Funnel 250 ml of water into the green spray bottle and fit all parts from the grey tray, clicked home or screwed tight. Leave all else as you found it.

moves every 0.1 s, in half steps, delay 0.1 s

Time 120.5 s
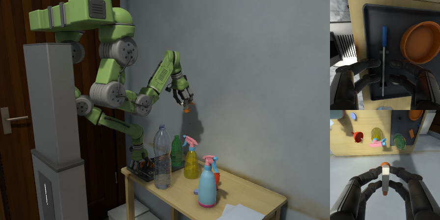C512 R528560587530591530434497575009t519490646i518515646m482513646r482488646e472550520 L467662587510599508575487565017t518516631i518483631m482483631r482516631e396561572

L497502501498498503500t500497498i500504498m500504498r500496498
L497496501493500508500t500494496i500509495m500509495r500491495
L500496500487500516500t500491495i500513493m500513493r500486493
L501498498482500520500t500501502i500498502m500498502r500502502
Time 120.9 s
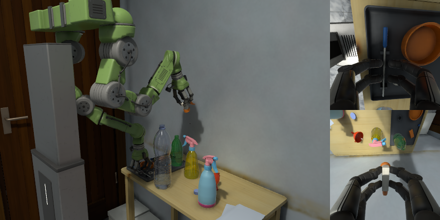C512 R528560587530591530434497575009t519490646i518515646m482513646r482488646e472550520 L467662587505600505575493565007t518512628i518489628m482489628r482510628e397561572

L502498497481500522500
L500500496484500521500t500505503
L499504497490500513500
L498508499
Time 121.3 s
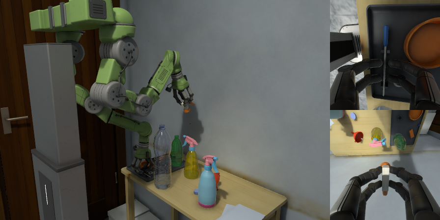C512 R528560587530591530434497575009t519490646i518515646m482513646r482488646e472550520 L467663587491599492575512565012t518514631i518486631m482486630r482514630e408559575

L496504500499500502500
hold
hold
hold
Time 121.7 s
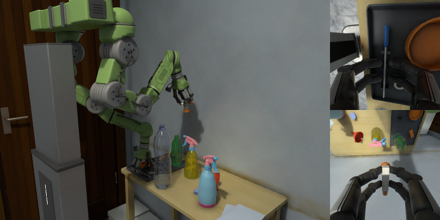C512 R528560587530591530434497575009t519490646i518515646m482513646r482488646e471550520 L467663587489599491575514565013t518514630i518486631m482486631r482514631e410559576

Lt500496500i500503500m500503500r500497500
Lt500494500i500505500m500505500r500495500
Li500505500m500505500r500495500
L498500499t500496500i500505500m500505500r500495500
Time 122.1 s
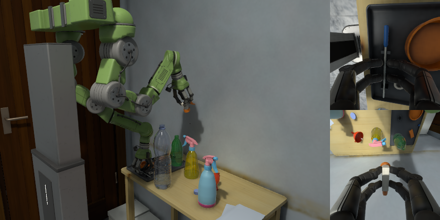C512 R528560587530591530434497575009t519490646i518515646m482513646r482488646e472550520 L467663587489599491575514565005t518510630i518489631m482489631r482511631e410559576

Lt500497500i500505500m500505500r500495500
Lt500502500i500505500m500505500r500495500
Lt500499498i500504497m500504497r500496497
Lt500493495i500511492m500511492r500489492
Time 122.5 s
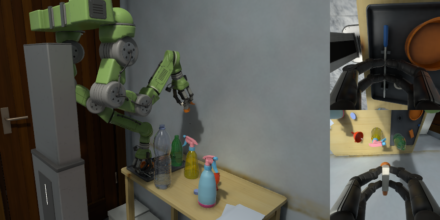C512 R528560587530591530434497575009t519490646i518515646m482513646r482488646e472550520 L467663587489599491575514565000t518509631i518492632m482492632r482508632e410559576

Lt500488492i500517486m500517486r500482486
Li500516489m500517488r500483488
Lt500493495i500512492m500513492r500488492
Lt500496497i500508495m500509495r500492495
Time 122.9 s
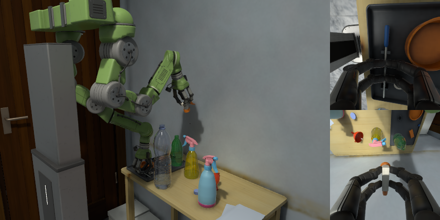C512 R528560587530591530434497575009t519490646i518515646m482513646r482488646e472550520 L467663587489599491575514565000t518507629i518494629m482494629r482506629e410559576

Lt500499499i500504498m500504498r500496498
Li500502499m500502499r500498499
hold
Re502498501 L498496499t500499500e496508500
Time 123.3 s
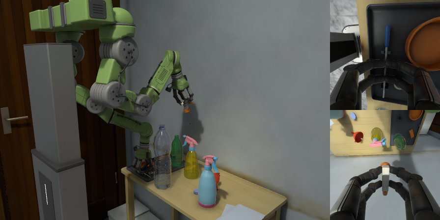C512 R528560587530591530434497575009t519490646i518515646m482513646r482488646e472550520 L467664587489599491575514565000t518507629i518495629m482494629r482506629e410559576

L498480499t500498500i500503499m500504499r500497499
L497460501
L493446508496492503500
L488446514493482505500
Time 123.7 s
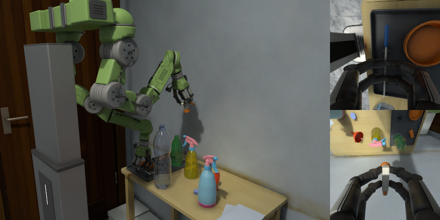C512 R528560587530591530434497575009t519490646i518515646m482513646r482488646e471550520 L466658587489599491574514566000t518506629i518495630m482494630r482506630e408559576

L485460515483470514500m500503498
L483474509474460522500
L488480505468454525500
L491484500467454527500
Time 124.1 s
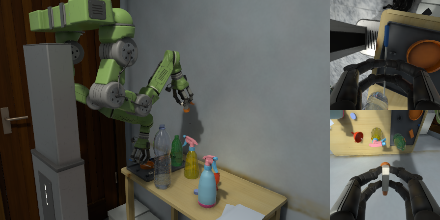C512 R528560587530591530434497575009t519490646i518515646m482513646r482488646e472550520 L463650589483595474555531578000t518507630i518494630m482494630r482506630e409555579

L490486497465456526500
L490488497466456524500
L490488497466456524500
L490488497466456524500
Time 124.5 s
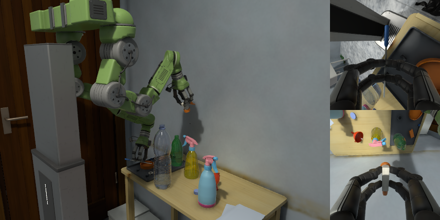C512 R528560587530591530434497575009t519490646i518515646m482513646r482488646e471550520 L462647588480581446520558579000t518507630i518494630m482494630r482506630e419552588

L489490499465456526500
L488492498465456526500
L490490497468456525500
L489490496468456525500
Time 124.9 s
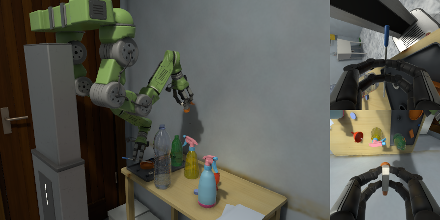C512 R528560587530591530434497575009t519490646i518515646m482513646r482488646e471550520 L460645586488561422483577562000t518507630i518494630m482494630r482506630e423554599

L489492496466456524500
Ri499462478m499463474r499536476 L489492496466456524500t500497497
L490492494466456524500
L488492493469456524500
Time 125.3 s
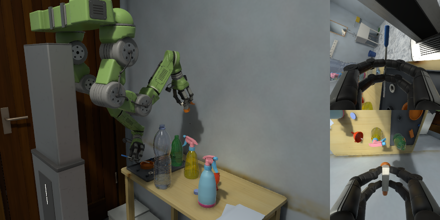C512 R528560587530591530434497575009t519490646i518515646m482513645r482488646e471550520 L459642586507539408453582531000t518507630i518494630m482494630r482506630e422557607

L488490493468456525500
L486490492466456524500
L488490493466456524500
L487490490466454524500e423552437
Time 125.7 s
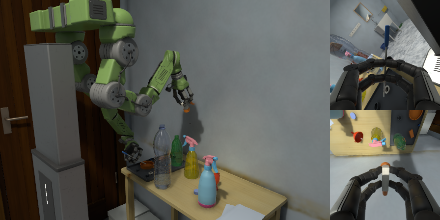C512 R528560587530591530434497575009t519489646i518515646m482513645r482488646e471550520 L457640585532519407434575493000t518507630i518494630m482494630r482506630e415561610

Re504506505 L488488489466454524500e412558407
R495500497500502500500 L484486484466456524500e427540418
R483512497498506503500 L486486488467456523500
R467528502496510507500 L488486489467454523500
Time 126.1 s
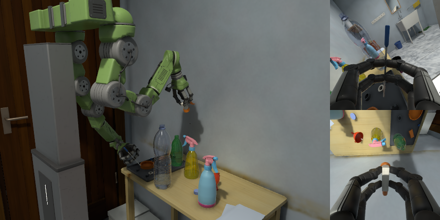C512 R527560587530591529435497576009t519489646i518515646m482513645r482488646e472551520 L456638583558507419431556454000t518507630i518494630m482494630r482506630e400570596

R447546505492516510500 L489486487466454524500
R428556506491520511500 L493486487464456523500
R416562506489520515500 L512490491463454521500
R414562507491520516500 L536496497464454519500
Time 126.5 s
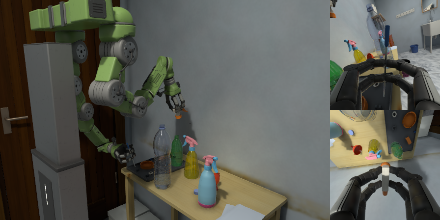C512 R515571588526594521445497584009t519489646i518515646m482513645r482488646e467552518 L455635582581501441444528422000t518507630i518494630m482494630r482506630e390571579

R415562508491518516500 L558504503466456516500
R414564507492518518500 L567514507468458512500
R415562505492516518500e486508492 L545530505479472509500e494502490
R417558504493516517500 L519540504491486504500e517510523
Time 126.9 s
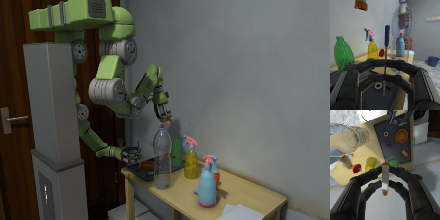C512 R496584589517598511458497591009t519489646i518515646m482513645r482488646e462552515 L467637583595500468468502405000t518507630i518494630m482494630r482506630e386571570

R426552498493516517500 L504534500t500495497i500505498m500506497r500495498
R436546492495518518500 L501522498
R444542485495518518500 L499512497t500494496i500506497m500507496r500493497
R451536482493518517500 Lt500494495i500507496m500508495r500492496
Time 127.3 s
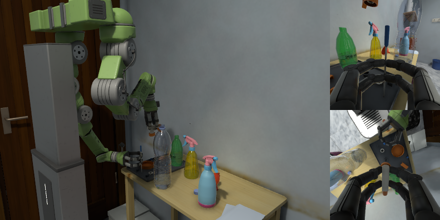C512 R481595589507600505470497595009t519489646i518515646m482513645r482488646e460553513 L468643584596500471471500404000t518507630i518494630m482494630r482506630e389573574

R460530482494516515500
R468522484496514511500t500526486i499462478m499463475r499536476 Lt500493494i500509495m500510494r500491495
R481512489498508508500
R493504496 Lt500492494i500510494m500511493r500490494
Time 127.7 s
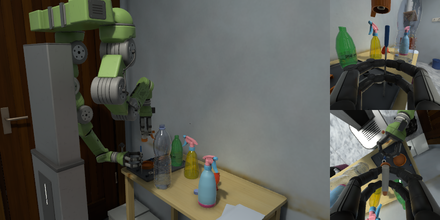C512 R473601585498600500481499598009t519489646i518515646m482513645r482488646e459553511 L468643584596500471471500404000t518507630i518494630m482494630r482506630e390573575

Lt500491493i500511493m500512492r500489493
hold
Lt500490492i500513492m500514491r500487492
hold
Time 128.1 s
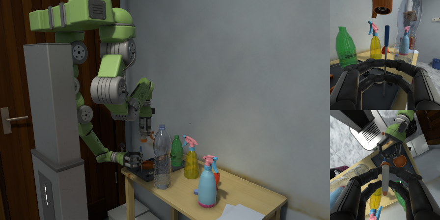C512 R473602585497600500481499598009t519489646i518515646m482513645r482488646e459553511 L468643584596500471471500404000t518507630i518494630m482494630r482506630e390573575

Lt500489491i500514491m500515490r500486491
R501498498
Lt500488490i500515490m500516489r500485490
Li500516489m500517488r500484489
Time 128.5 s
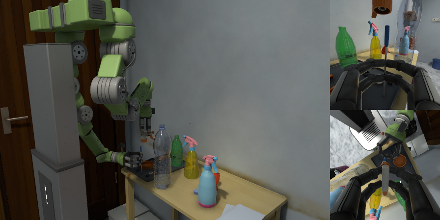C512 R473602585497600500481499598009t519489646i518515646m482513645r482488646e459553511 L468643584596500471471500404000t518507630i518494630m482494630r482506630e390573575

hold
hold
R486508497498500499500
R473518494497500498500
